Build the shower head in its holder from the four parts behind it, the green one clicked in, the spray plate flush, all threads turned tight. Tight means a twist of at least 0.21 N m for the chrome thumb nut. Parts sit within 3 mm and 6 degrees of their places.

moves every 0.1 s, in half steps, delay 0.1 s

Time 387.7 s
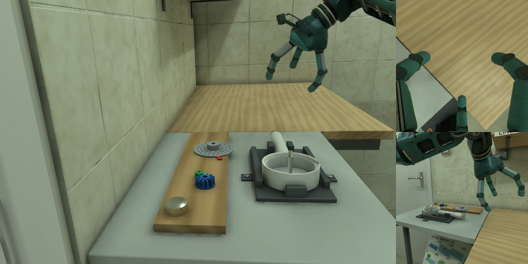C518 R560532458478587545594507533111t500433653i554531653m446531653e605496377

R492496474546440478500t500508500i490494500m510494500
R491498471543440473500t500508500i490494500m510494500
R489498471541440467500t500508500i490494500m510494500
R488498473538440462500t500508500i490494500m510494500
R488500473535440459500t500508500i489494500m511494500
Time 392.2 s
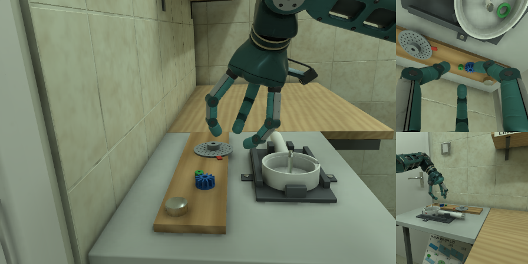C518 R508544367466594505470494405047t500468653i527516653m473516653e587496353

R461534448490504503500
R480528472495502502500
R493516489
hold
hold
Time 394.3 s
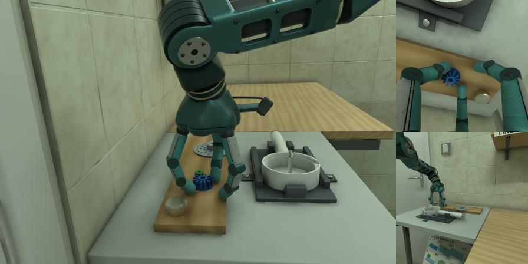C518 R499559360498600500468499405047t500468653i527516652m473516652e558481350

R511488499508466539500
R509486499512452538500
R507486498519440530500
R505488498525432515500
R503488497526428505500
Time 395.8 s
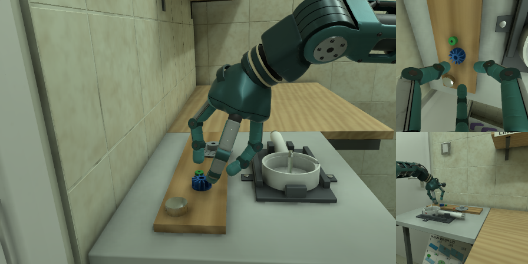C518 R502551359465594502574529439047t500468653i527516652m473516652e601499354

R494506500498502487500
R487512500496504473500
R480520502497508461500
R478526501496508456500
R483528500495506465500
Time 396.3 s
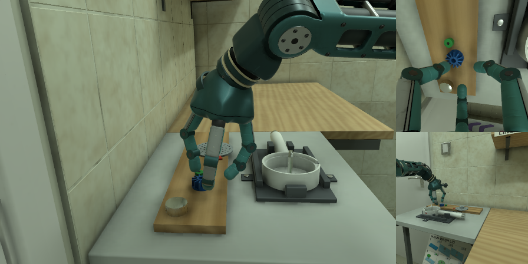C518 R499555359489599501575509435047t500468653i527516652m473516652e584495353

R491530501497504478500
R503532499
R508536496498502493500
Rt500495503
Rt500494503
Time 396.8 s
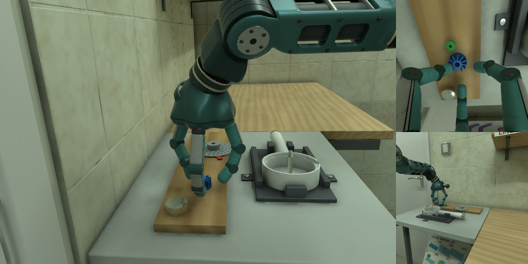C518 R497556360497600502574504433044t500473650i527516652m473516652e576492352

Rt500493504
Rt500492505
Rt500494504i498499500m502499500
Rt500502503i493496500m507496500
Rt500507502i490494500m510494500
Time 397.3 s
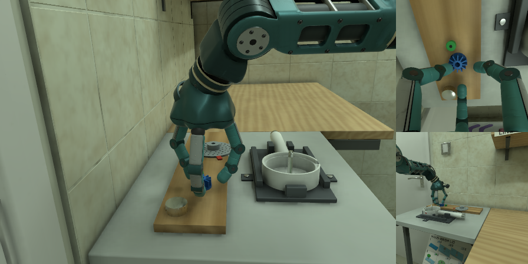C518 R497556360497600502574504433040t500474650i525515653m475515653e576492352

Rt500507502i490494500m510494500
Rt500508502i495497500m505497500
Rt500499503i499500500m505497500
Rt500501502
Rt500498501i497498498m501499499
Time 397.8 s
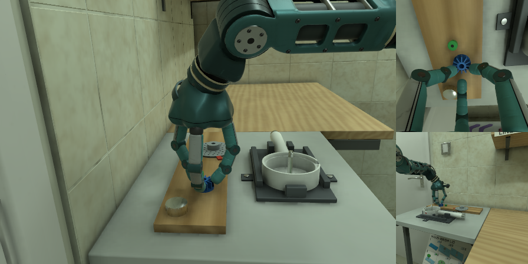C518 R497556360497600502574504433023t500482651i520512653m485509653e576492352

Rt500501500i492496497m504498497
Rt500505499i488493495m508495496
Rt500507498i486492494m509495495
Rt500506499
R510532497t500503500i490495496m502499499
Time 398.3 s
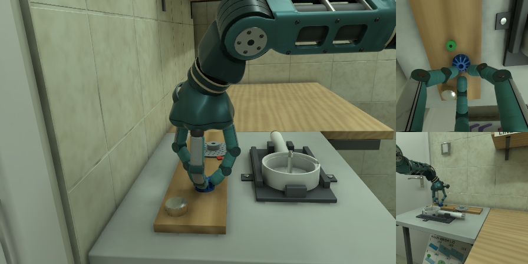C518 R497557359498600502574503433012t500483650i516509651m494503647e576492352

Rt500504499i490494496m501500500
hold
R510528497
R511512498496500499500
R518492498496500505500
R535468502499498523500
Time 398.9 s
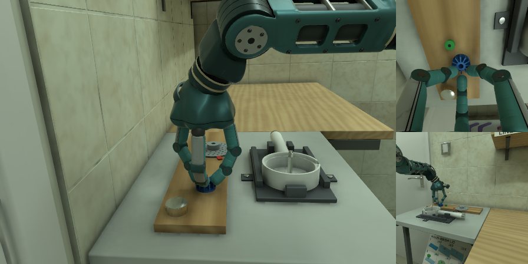C518 R499556359497600500574502433011t500482651i515509651m495503647e579493353

R551446505499498540500t500506498
R583442510499500540500t500504499i495497498m501499500
R607450514500500530500
R604472512t500496504i506503504m492505505
R559492508501500503500t500496502i503502502m496503503
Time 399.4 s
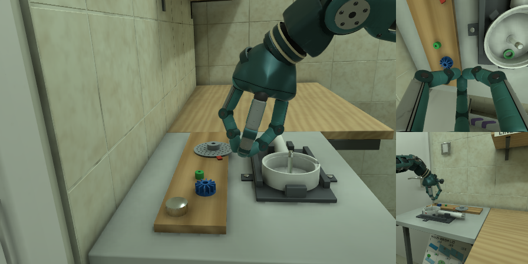C518 R519544362471596500571522434004t500487650i509505649m493504649e613499355

Rt500496502i505503503m493504503
R498502499
Rt500499501m497502501
hold
R500498500t500497500i504502500m496502500
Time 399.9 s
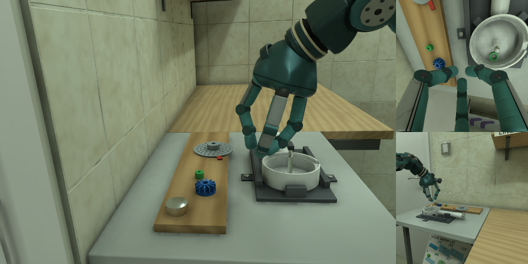C518 R521544362472596501572521433016t500483652i514508652m486508652e615499356

R490496499499506504500t500491500i508505500m492505500
R475494498499512508500t500486500i512507500m487507500
R451498496495522509500i510506500
R432504494491532508500
R427510492488534504500
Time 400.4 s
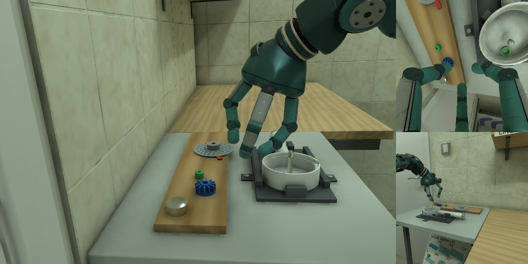C518 R511544361467594502559522423044t500469652i526515652m474515652e606499355

R432512494488532504500
R453514496490524503500
R473512497495514502500
R490508499
hold
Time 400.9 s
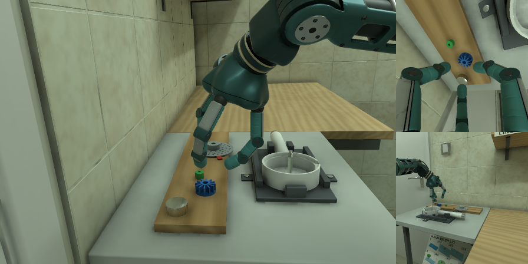C518 R500547360465594502544518412046t500469652i527515652m473516652e594497353

hold
hold
R496508501501500485500
R489518501499500472500
R483526500497500459500
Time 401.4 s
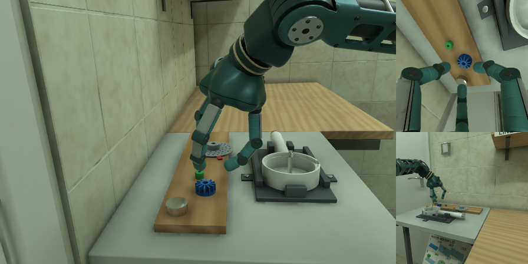C518 R500549360474596501545514412046t500469652i527515652m473516652e588496352

R483532500499500455500
R487534502500500464500
R494534500500500477500
R498526499
R500516500
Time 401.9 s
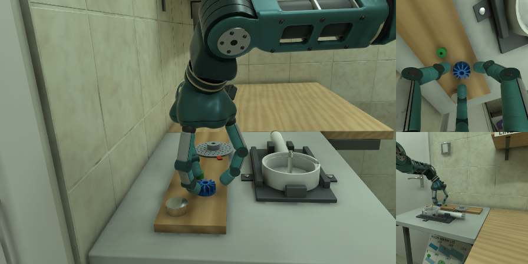C518 R498557360500600501547500412046t500469652i527515652m473516652e571489351

hold
hold
hold
Rt500505500i496498500m504498500
Rt500511500i491495500m509495500
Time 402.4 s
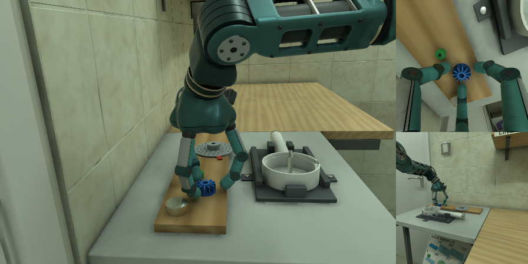C518 R498558360500600501547501412044t500470652i526515652m474515652e571489351

R500500500t500512500i490494500m510494500
Rt500507500i491495500m510494500
Rt500501498i497498498m503498498
Rt500504497i493496496m507496496
R500502500t500507496i490494494m509495494
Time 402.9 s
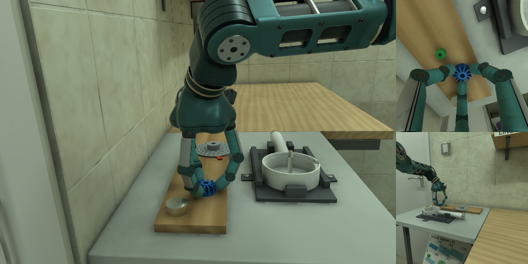C518 R498558360500600501547501412029t500478652i520511652m480511652e571489351

Ri491495495
Ri492495496
hold
hold
R502484501499500504500
R508468503499500510500
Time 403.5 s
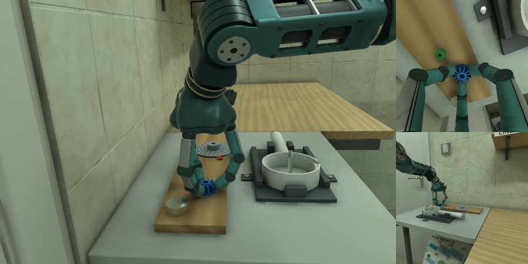C518 R498558360500600501547501412027t500478652i519511651m481511651e572490351

R527458507502500526500
R545456509503500541500
R573456516504500544500
R594458522503500533500
R607468526504500512500i493494496m507495497
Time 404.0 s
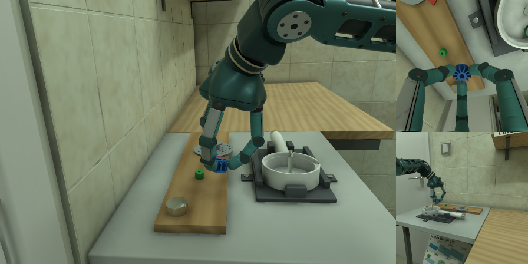C518 R506548362475597502545513412027t500478652i519511651m481511651e594498353

R609478529503500492500
R592490527499500472500i493494496m507495496
R571500520494500456500i493494496m507495496
R544506513494500456500i493494497m507495497
R523512506496500469500i493494497m507495497
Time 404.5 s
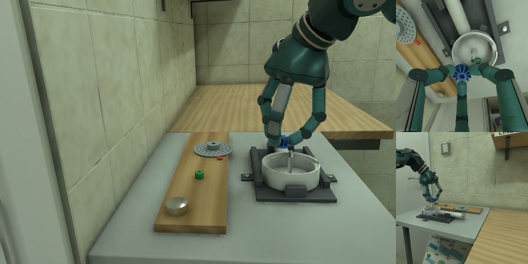C518 R533543369490599501547506412028t500478652i519511651m481511651e611499355

R509510503497500484500i493494497m507494497
Ri493494496m507494497
R502500501501500498500i493494496m507494497
Ri493494497m507494497
Ri493494497m507494497
